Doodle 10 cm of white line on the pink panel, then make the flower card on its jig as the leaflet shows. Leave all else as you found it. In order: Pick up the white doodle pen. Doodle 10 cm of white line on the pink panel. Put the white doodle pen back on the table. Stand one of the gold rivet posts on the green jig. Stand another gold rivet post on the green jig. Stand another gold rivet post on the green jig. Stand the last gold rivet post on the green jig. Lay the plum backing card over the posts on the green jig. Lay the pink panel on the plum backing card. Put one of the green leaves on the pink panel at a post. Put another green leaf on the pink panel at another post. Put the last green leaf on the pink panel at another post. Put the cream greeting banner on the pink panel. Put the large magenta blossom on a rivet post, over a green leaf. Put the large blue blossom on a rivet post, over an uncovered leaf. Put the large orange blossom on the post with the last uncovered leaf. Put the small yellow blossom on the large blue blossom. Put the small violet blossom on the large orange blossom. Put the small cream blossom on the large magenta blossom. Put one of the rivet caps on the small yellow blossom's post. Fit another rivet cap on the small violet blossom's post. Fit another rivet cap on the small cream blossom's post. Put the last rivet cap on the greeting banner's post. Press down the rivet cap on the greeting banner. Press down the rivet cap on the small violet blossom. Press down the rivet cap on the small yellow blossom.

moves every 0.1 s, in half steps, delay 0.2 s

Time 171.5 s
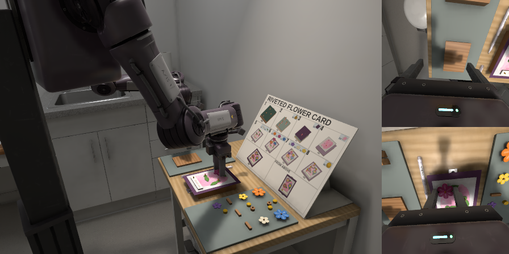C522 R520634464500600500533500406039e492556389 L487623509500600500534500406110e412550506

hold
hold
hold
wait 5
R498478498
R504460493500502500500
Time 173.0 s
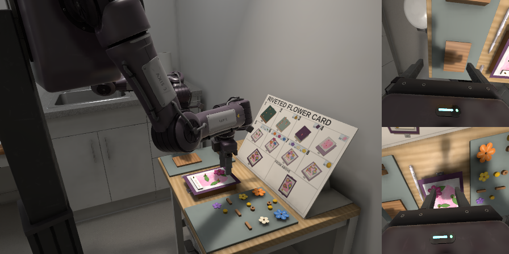C522 R527628455500600500521500402047e490558386 L487623509500600500534500406110e412550506

R559504415500532500500e508496463
R558502417500532500500e512494466
R556502416500532500500
R558502417500532500500
R558504417500530500500
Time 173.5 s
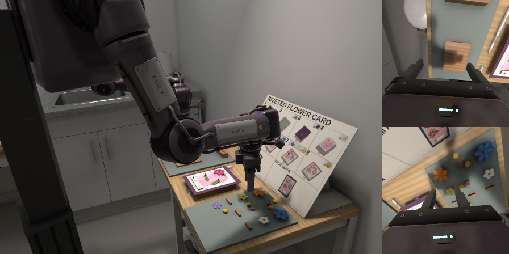C522 R544629431500600500490500400047e491557375 L487623508500600500534500406110e412550506

R556504418498530500500
R552504426498528500500
R536512449500520498500
R519518471500512498500
R505512487
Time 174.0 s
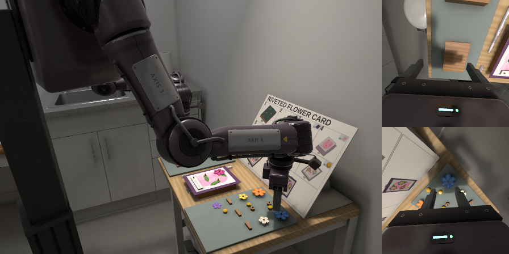C522 R559631409500600500463500407047e494555367 L487623508500600500534500406110e412550506

hold
hold
hold
hold
hold
hold
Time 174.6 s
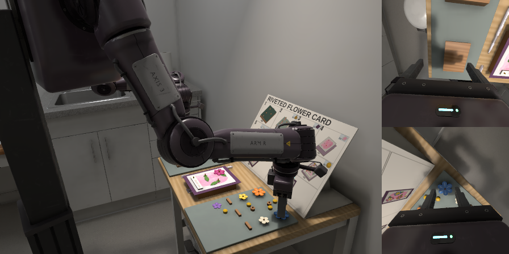C522 R561633407500600500460500408047e495554365 L487623508500600500534500406110e412550506

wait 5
R495508503
R495518503
R496520501
R498514500
R498506500
R498500500500500500500
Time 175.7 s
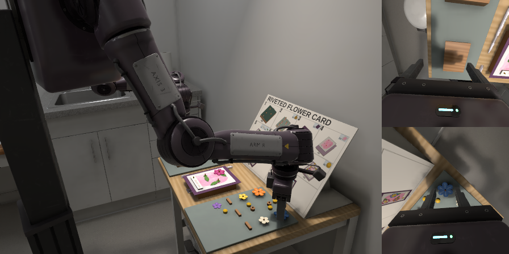C522 R561637407500600500460500408047e495554365 L487623508500600500534500406110e412550506

hold
R498498500500500500489
hold
hold
hold
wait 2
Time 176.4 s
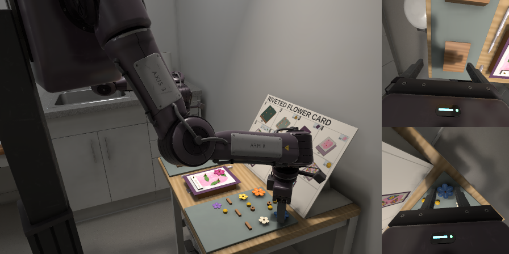C522 R561638407500600500460500408042e496554365 L487623508500600500534500406110e412550506

hold
R498498502500500500495
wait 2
R496498499
R496494499
R496476501
R490460508500496500500
R466464531500484500500
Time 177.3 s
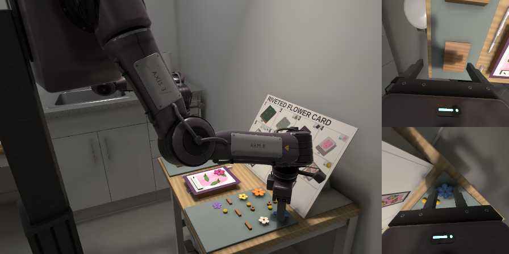C522 R561638407500600500460500408039e495554365 L487623508500600500534500406110e412550506

R440474556500472500500
R427484567498466500500e483510519
R424490573500462500500
R424494573500462502500
R424494573500462502500
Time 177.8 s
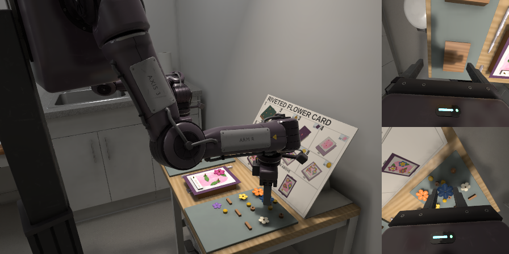C522 R550630418500600500478500402039e491556368 L487623508500600500534500406110e412550506

R424492573500462500500e478510534
R424494573500464500500e464514539
R424494571500466500500e456514539
R432496564502466500500e470508532
R450506546502476500500
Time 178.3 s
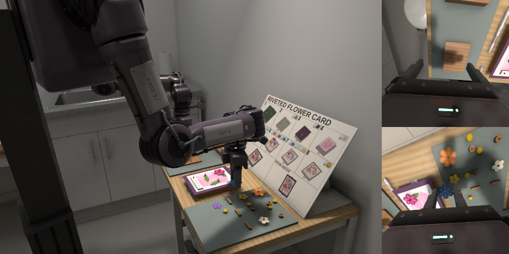C522 R529628439500600500514500401039e483560376 L487623508500600500534500406110e412550506

R471516526500486500500
R488512509
hold
hold
R498500498
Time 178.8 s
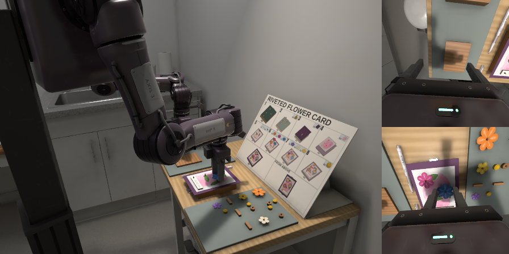C522 R518630451500600499533500406039e481560379 L487623509500600500534500406110e412550506

hold
hold
hold
hold
hold
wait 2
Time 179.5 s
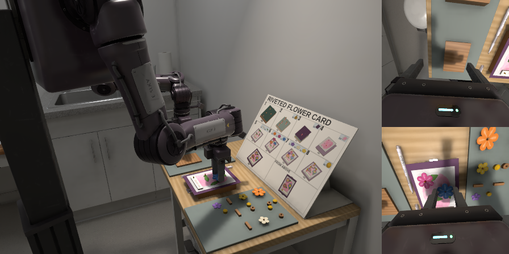C522 R518630450500600500533500406039e481560379 L487623509500600500534500406110e412550506

R498498498
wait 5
R500508498
R500516498500498498500
R501516496
R500512498
R500506498
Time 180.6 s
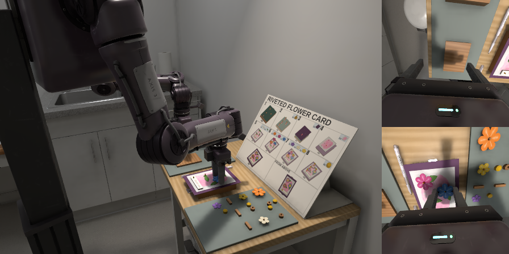C522 R518633450500600500534499406039e483560378 L487623509500600500534500406110e412550506

hold
hold
R498500498500500500510
R498500498500500500508
hold
hold
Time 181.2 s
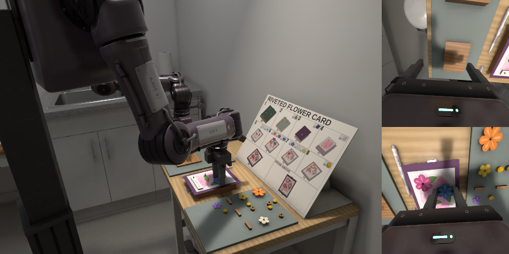C522 R519634450500600500534500406039e484560377 L487623509500600500534500406110e412550506

hold
R498498500
hold
hold
hold
R498478500
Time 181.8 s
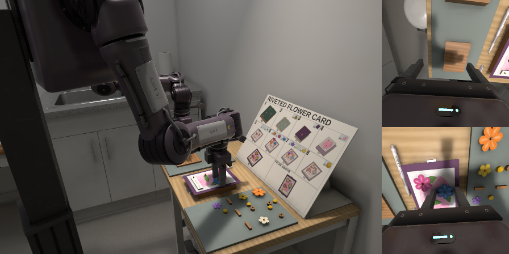C522 R519634450500600500534500406047e484560377 L487623509500600500534500406110e412550506

R505462497500496500500
R528468486500484500500
R551482475500472500500
R567494468500466500500e536490502
R571502469500464500500
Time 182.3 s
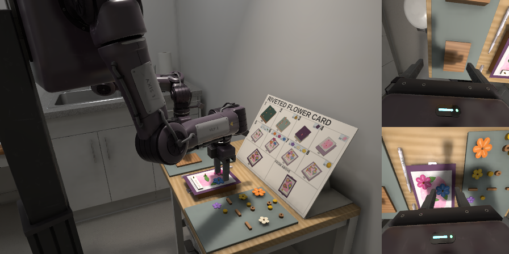C522 R523628448500600500542500409047e482560379 L487623509500600500534500406110e412550506

R569504469500464500500
R567504468500464500500
R564504470500466500500
R560506473500470500500
R544512479500478500500
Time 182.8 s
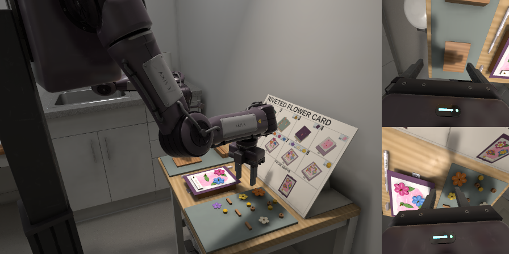C522 R542629439500600500571500429047e495556377 L487623508500600500534500406110e412550506

R524518487500486498500
R510512494
hold
R496496501500500500500
hold
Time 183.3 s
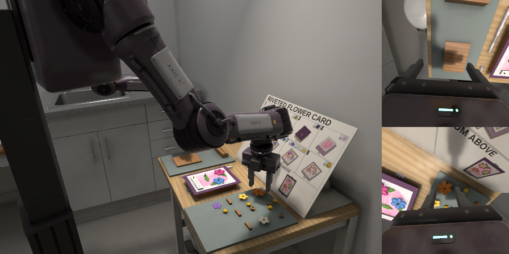C522 R551633435500600500580500441047e503551375 L487623508500600500534500406110e412550506

hold
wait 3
R498498502
hold
hold
R496498499
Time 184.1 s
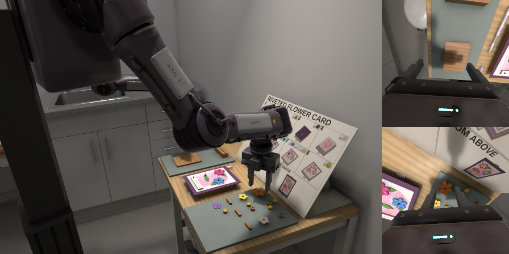C522 R551633436500600500580500441047e503551375 L487623508500600500534500406110e412550506

hold
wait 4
R498510500
R498520500
R498520498
R500516498
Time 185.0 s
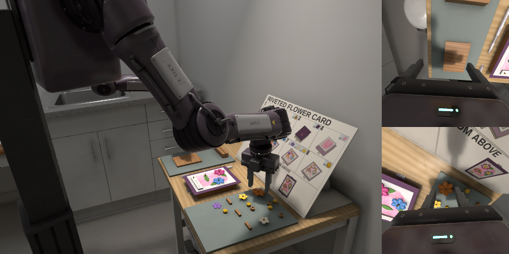C522 R551635436500600500580500441047e503551375 L487623508500600500534500406110e412550506

hold
hold
R496498499
R496498499500500500489
R498498500
